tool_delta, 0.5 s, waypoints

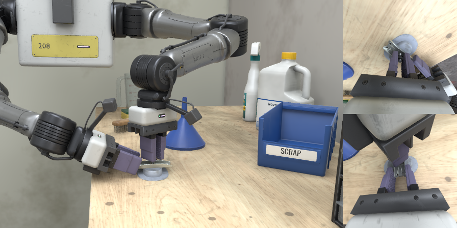R -77 251 748, 90 39 18, 20 0 -98, 27. L -35 234 757, 0 100 0, -72 0 -69, 13. Camera 277, 0 19 98, 100 -2 0

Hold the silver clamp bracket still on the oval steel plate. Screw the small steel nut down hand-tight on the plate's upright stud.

R500500500500500500495 L499498506500500603496
